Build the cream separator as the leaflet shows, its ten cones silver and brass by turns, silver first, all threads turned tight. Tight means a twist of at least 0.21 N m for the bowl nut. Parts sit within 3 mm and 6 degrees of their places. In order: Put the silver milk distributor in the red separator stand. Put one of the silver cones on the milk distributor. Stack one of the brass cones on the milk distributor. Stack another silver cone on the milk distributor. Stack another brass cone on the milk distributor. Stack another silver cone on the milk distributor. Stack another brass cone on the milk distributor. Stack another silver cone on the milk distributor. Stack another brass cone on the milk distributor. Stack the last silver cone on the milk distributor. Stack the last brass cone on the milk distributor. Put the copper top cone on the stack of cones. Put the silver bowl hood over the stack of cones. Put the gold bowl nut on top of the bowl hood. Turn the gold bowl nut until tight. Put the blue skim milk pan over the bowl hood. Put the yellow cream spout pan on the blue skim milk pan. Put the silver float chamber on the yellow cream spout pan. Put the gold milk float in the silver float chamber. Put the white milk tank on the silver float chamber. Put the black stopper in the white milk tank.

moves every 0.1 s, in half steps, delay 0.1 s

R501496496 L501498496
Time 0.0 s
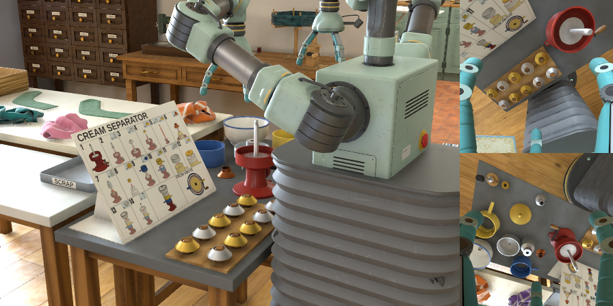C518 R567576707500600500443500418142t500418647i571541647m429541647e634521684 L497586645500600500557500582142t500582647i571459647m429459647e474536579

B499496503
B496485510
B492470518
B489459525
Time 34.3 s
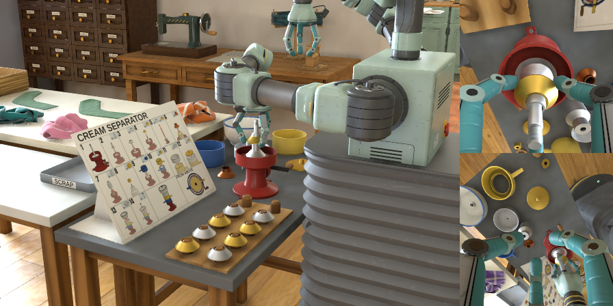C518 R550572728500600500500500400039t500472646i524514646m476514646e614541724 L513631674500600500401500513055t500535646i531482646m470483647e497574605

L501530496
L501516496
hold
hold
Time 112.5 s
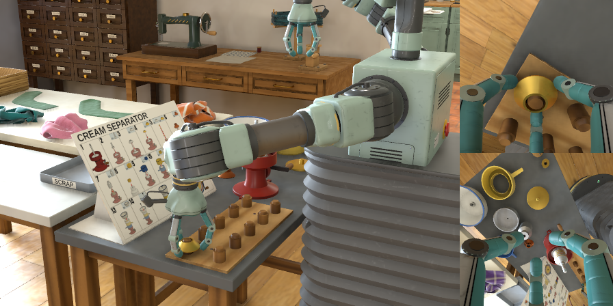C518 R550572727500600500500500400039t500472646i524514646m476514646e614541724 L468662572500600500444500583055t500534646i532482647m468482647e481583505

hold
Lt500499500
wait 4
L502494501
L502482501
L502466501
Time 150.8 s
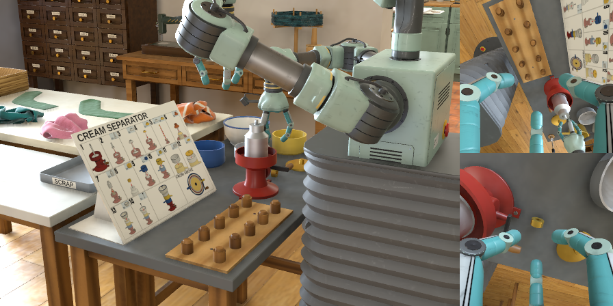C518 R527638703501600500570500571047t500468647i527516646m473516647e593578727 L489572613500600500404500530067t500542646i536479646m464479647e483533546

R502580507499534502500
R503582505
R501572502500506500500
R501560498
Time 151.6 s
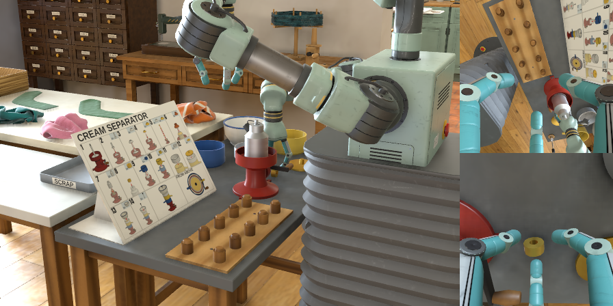C518 R527661705500600500584500555047t500468647i527516646m473516647e594591726 L489572613500600500404500530067t500542646i536479646m464479647e483533546

R501500498
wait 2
R497494497
R492492498
R487490501
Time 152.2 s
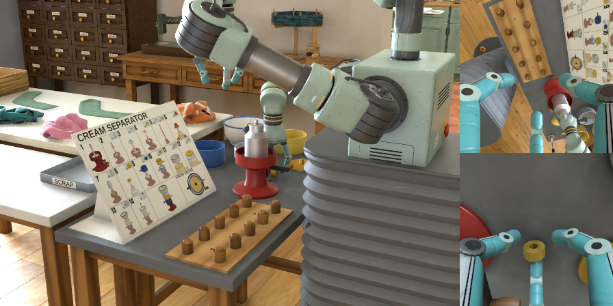C518 R527662705500600500584500555047t500468647i527516646m473516647e593591726 L489572613500600500404500530067t500542646i536479646m464479647e483533546

R487490503
R486490505
R486492505
R487494503
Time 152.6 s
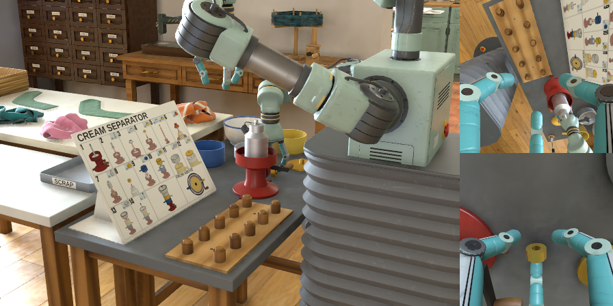C518 R524661706500600500584500555047t500468647i527516646m472516647e591590725 L489572613500600500404500530067t500542646i536479646m464479647e483533546

R487494503
hold
hold
hold
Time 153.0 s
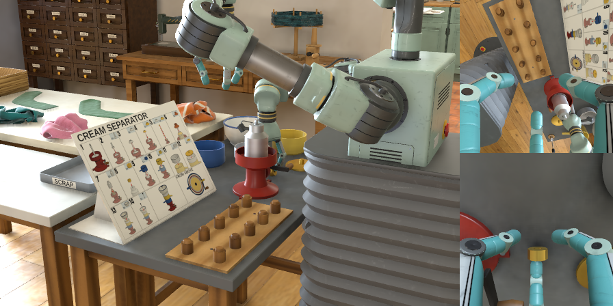C518 R522660707500600500584500555047t500468647i527516646m472516647e590590725 L489572613500600500404500530067t500542646i536479646m464479647e483533546

R501498498
hold
hold
hold
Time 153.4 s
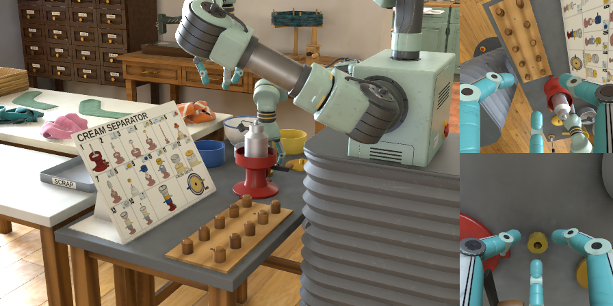C518 R522660707500600500584500555047t500468647i527516646m472516647e589590725 L489572613500600500404500530067t500542646i536479646m464479647e483533546

R509506496
R514514495
R516522496
R509522496
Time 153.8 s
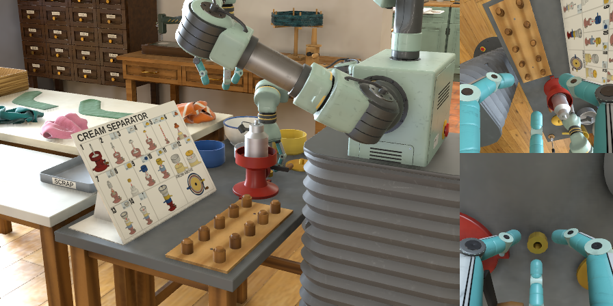C518 R523662706500600500584500555047t500468647i527516646m472516647e591591725 L489572613500600500404500530067t500542646i536479646m464479647e483533546

R505516497
R501508498
hold
hold
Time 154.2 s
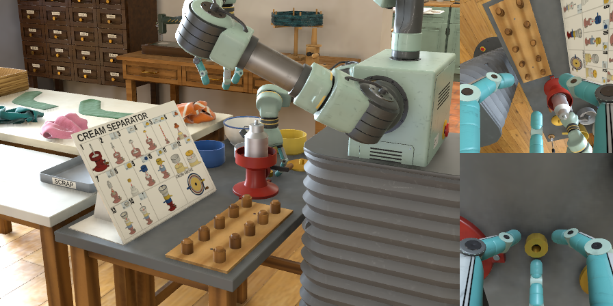C518 R524665706500600500584500555047t500468647i527516646m472516647e591593725 L489572613500600500404500530067t500542646i536479646m464479647e483533546

hold
Rt500504500i497498500m504498500
Rt500512500i490494500m510494500
Rt500512500i490494500m510494500
Rt500512500i490494500m511494500
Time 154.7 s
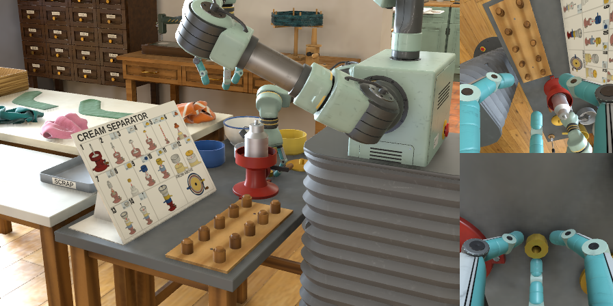C518 R524665706500600500584500555031t500477647i521512647m479512647e591593725 L489572613500600500404500530067t500542646i536479646m464479647e483533546

Rt500501499i498499499m502499499
Rt500505497i493496496m508495496
Rt500511494i485492491m515491491
Rt500515493i482490490m518489489
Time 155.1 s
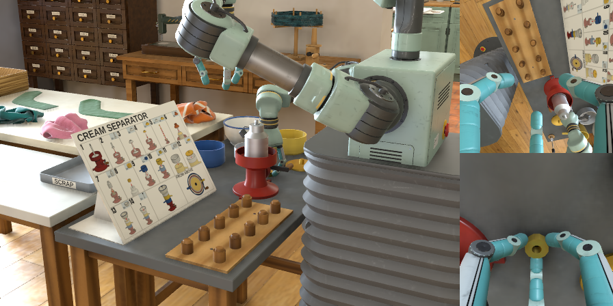C518 R524665706500600500584500555026t500479646i518511646m481511646e591593725 L489572613500600500404500530067t500542646i536479646m464479647e483533546

R501492498
R501478498
R501456496m517490491
R501426496
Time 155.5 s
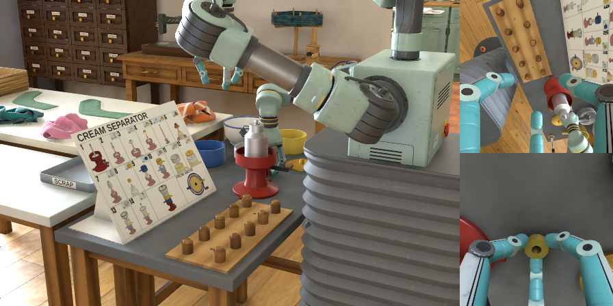C518 R524663706500600500584500555025t500480646i518510646m482510646e591591725 L489572613500600500404500530067t500542646i536479646m464479647e483533546

R500402494500496500500
R499388489500482500500
R497388487500466500500
R496400484500444500500
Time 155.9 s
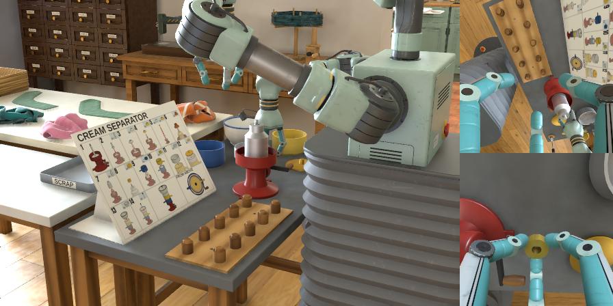C518 R524645705500600500578500562025t500480646i518510646m482510646e591582726 L489572613500600500404500530067t500542646i536479646m464479647e483533546

R496412482500428500500
R495420480501418498500
R496424478501414498500
R495426474500414500500e481456493
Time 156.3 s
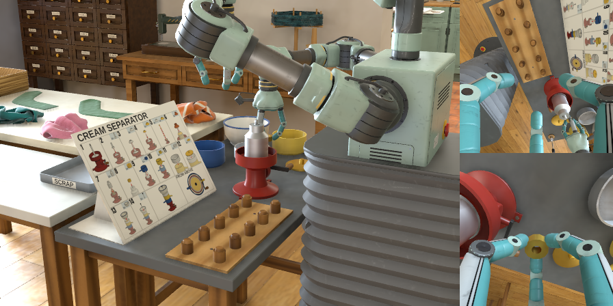C518 R523631702500600500543500590025t500480646i518510646m482510646e589571726 L489572613500600500404500530067t500542646i536479646m464479647e483533546

R493428471500414500500
R492430467500414500500
R491434464500414500500
R488436460500414500500
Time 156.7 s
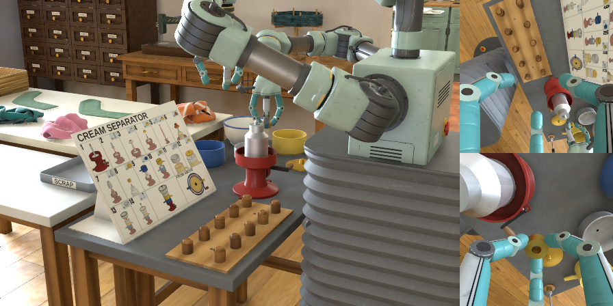C518 R521620697500600500493500600025t500480646i518510646m482510646e586563725 L489572613500600500404500530067t500542646i536479646m464479647e482532546

R485438455500414500500
R485444448500414500500
R484448444500414500500
R483454440500414500500
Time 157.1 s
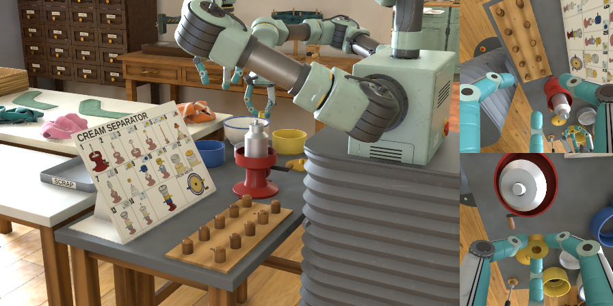C518 R518610689500600500445500583025t500480646i518510646m482510646e581555721 L489572613500600500404500530067t500542646i536479646m464479647e483532546

R482462437500416500500
R482472435500418500500i484490491
R484478438500422500500
R487486447500436500500
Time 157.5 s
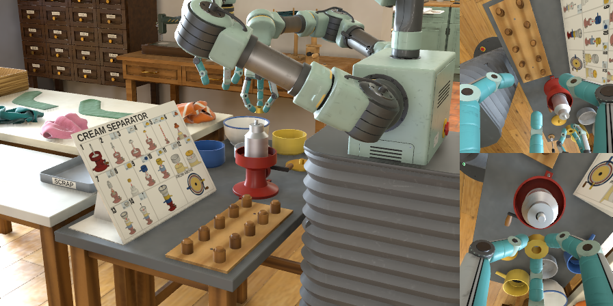C518 R515605679500600500412500547025t500480646i518510646m482510646e574549716 L489572613500600500404500530067t500542646i536479646m464479647e483532546

R489492462500454500500
R496496478500474500500
hold
R501496496
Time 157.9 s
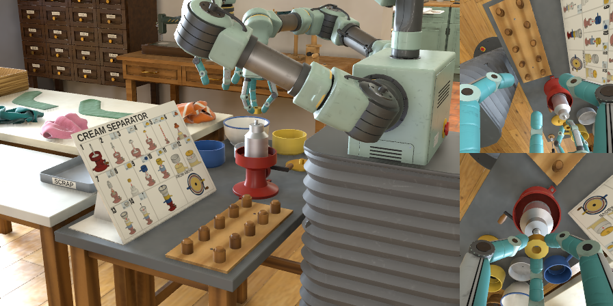C518 R513604674500600500404500527025t500480646i518510646m482510646e571548714 L489572613500600500404500530067t500542646i536479646m464479647e483532546

hold
hold
R502506499
R502514499
R502520499
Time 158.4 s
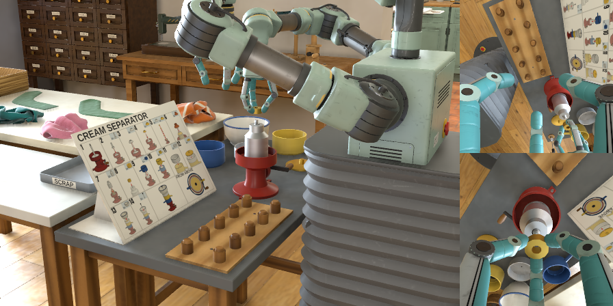C518 R513605674500600500404500527025t500480646i518510646m482510646e570548714 L489572613500600500404500530067t500542646i536479646m464479647e483532546

R502520499
R502520499
R502520499
hold
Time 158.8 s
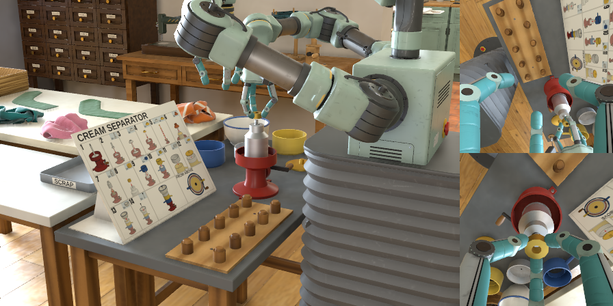C518 R513609674500600500404500527025t500480646i518510646m482510646e570551715 L489572613500600500404500530067t500542646i536479646m464479647e483532546

hold
hold
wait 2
Ri484491492m516489491
R502498499
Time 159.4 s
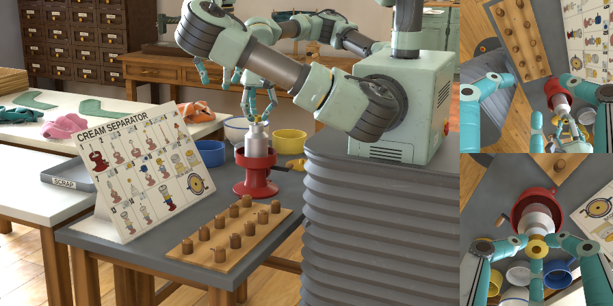C518 R513610674500600500404500527025t500480646i518510646m482510646e570551715 L489572613500600500404500530067t500542646i536479646m464479647e483532546

hold
hold
R502502499
R502504499
R502506499
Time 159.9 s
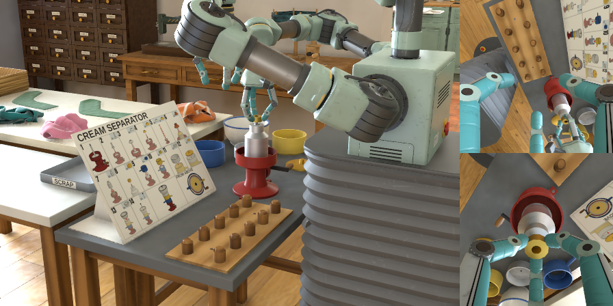C518 R513611674500600500404500527025t500480646i518510646m482510646e570552715 L489572613500600500404500530067t500542646i536479646m464479647e483532546

R502506499
R502504499
R502502499500506500500
R502500499500544500500
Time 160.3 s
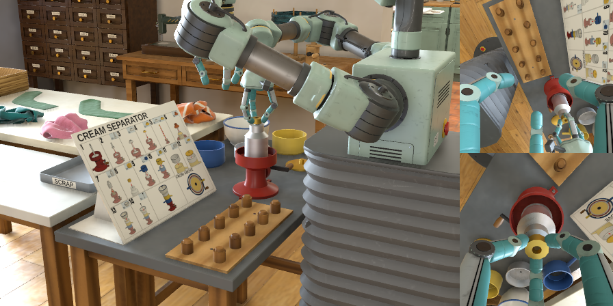C518 R513612674500600500404500527025t500480646i518511646m482510646e570552715 L489572613500600500404500530067t500542646i536479646m464479647e483532546

R502500499500586500500e497524503
R502500499500620500500
R502500499500632500500
R502500499500636500500
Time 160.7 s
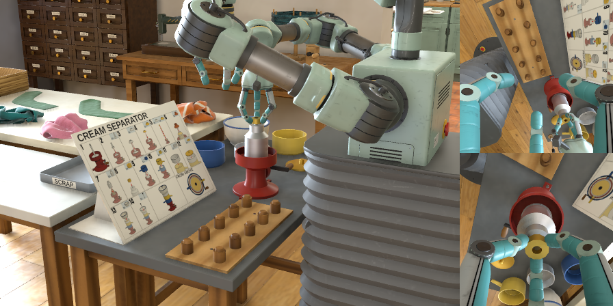C518 R513612674500600500428500570025t500480646i519510646m482510646e570556716 L489572613500600500405500530067t500542646i536479646m464479647e483533546

R502500499500636500500
R504500499500636500500
R504500499500636500500e493534502
R504498499500636500500
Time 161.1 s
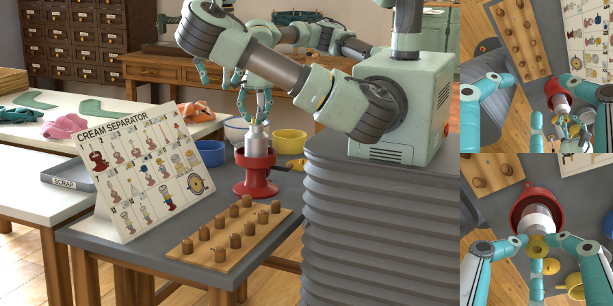C518 R513612674500600500501500600025t500480646i519510646m482510646e569560716 L489572613500600500404500530067t500542646i536479646m464479647e483533546

R504500499500636500500
R504498499500636500500
R504498499500636500500
R504498499500636500500
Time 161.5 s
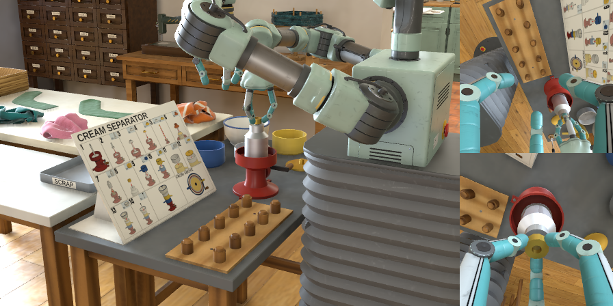C518 R513612674500600500573500569025t500480646i519509646m483510646e568565716 L489572613500600500404500530067t500542646i536479646m464479647e483533546

R504498499500636500500e490536497
R504498499501636498500i483492491m514489492
R504498499501636498500
R504498499501636498500
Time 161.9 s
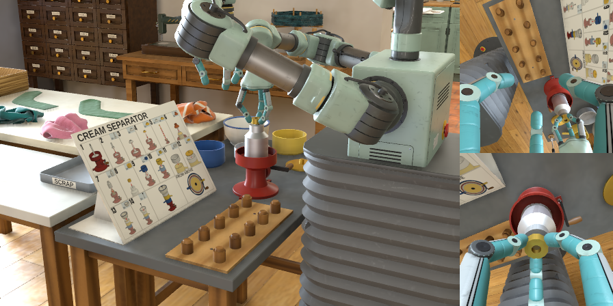C518 R513612674500600500600500495025t500479646i518509646m482510646e567570716 L489572613500600500404500530067t500542646i536479646m464479647e483533546

R504498499500636500500
R504498499500636500500e495514497
R505498497500636500500
R503498497500636500500t500515493i485491492m516491491e497502497 Le499500504
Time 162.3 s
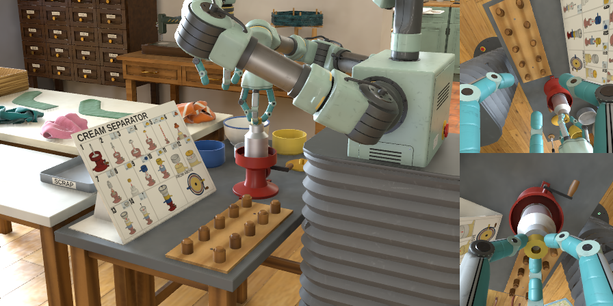C518 R513612674500600500566500425025t500479646i518510645m481509646e566574716 L489572613500600500404500530067t500542646i536479646m464479647e483533546

R503498497500636500500e500500500
R502498499500636500500e500496500
R504498499500636500500e500498500
R504498499498636499500e500504500
